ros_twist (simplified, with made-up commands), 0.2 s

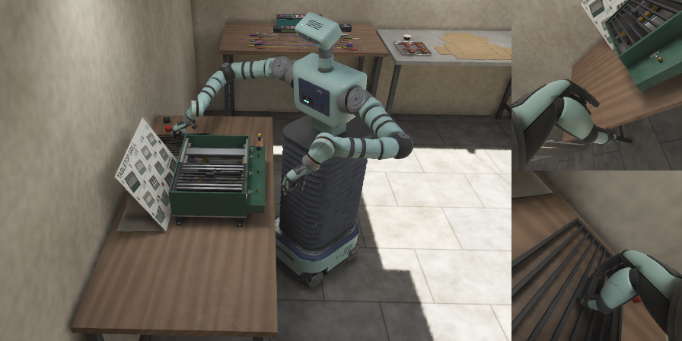R 552 -459 33, -1 0 -100, 72 -70 0, 18, tips 12 18 104, 17 60 105, 5 37 55. L 550 330 211, 0 0 -100, -94 34 0, 31, tips 13 -9 105, 12 -69 106, 5 -36 62. Base. Camera 1423 1152 1176, -52 -61 -59, -77 64 1

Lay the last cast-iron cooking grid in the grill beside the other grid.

right_twist: {linear: {x: 0.000, y: -0.001, z: 0.166}, angular: {x: 0.00, y: 0.00, z: 0.00}}
right_gripper: {position: 0.003}
right_thumb: {thumb_x: 0.004, thumb_y: 0.002, thumb_z: 0.005}
right_index: {index_x: 0.000, index_y: 0.000, index_z: 0.000}
right_middle: {middle_x: 0.000, middle_y: 0.003, middle_z: -0.007}
left_twist: {linear: {x: -0.002, y: -0.001, z: 0.002}, angular: {x: 0.00, y: 0.00, z: 0.00}}
left_gripper: {position: 0.031}
left_thumb: {thumb_x: 0.000, thumb_y: 0.000, thumb_z: 0.000}
left_index: {index_x: 0.000, index_y: 0.000, index_z: 0.000}
left_middle: {middle_x: 0.000, middle_y: 0.000, middle_z: 0.000}
cmd_vel: {linear: {x: 0.000, y: 0.000}, angular: {z: 0.00}}
